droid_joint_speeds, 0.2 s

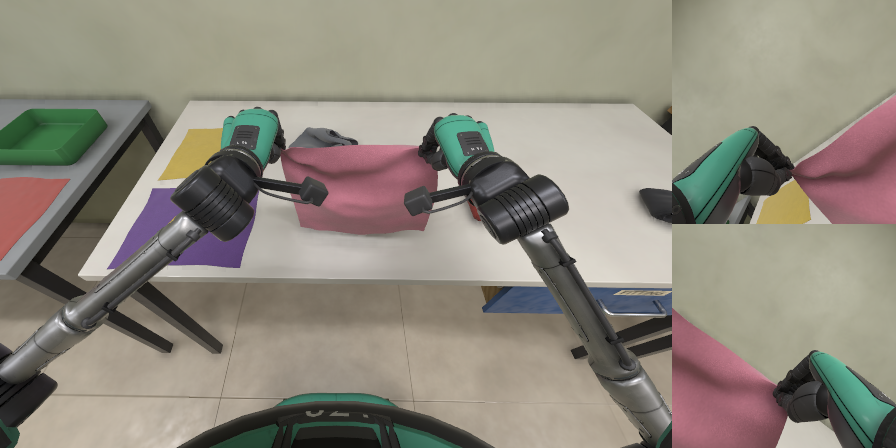R joints 5 31 -16 136 -4 -56 34, 500 -159 1050, 63 7 -77, 77 8 64, 0, tips 14 46 122, 22 49 125, 3 51 126, -13 47 121, -27 49 110. L joints 24 37 -39 134 -15 -69 55, 503 102 1058, 64 -3 -77, -77 3 -64, 0, tips 14 -46 123, 22 -51 126, 5 -46 124, -12 -47 122, -27 -49 109. Torso joints 311. Base. Head 0 49. Camera 104 0 1359, 61 0 -79, 0 -100 0

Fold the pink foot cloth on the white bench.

[0.20, -0.05, -0.04, -0.21, 0.07, 0.04, -0.04, 1.00, 0.000, 0.000, 0.000, 0.000, 0.000, 0.000, 0.000, 0.000, 0.000, 0.000, 0.000, 0.000, 0.000, 0.000, 0.000, 0.11, -0.07, 0.02, -0.18, 0.08, 0.08, -0.05, 1.00, 0.000, 0.000, 0.000, 0.000, 0.000, 0.000, 0.000, 0.000, 0.000, 0.000, 0.000, 0.000, 0.000, 0.000, 0.000, 0.000, 0.000, 0.000, 0.00, 0.00, 0.00]
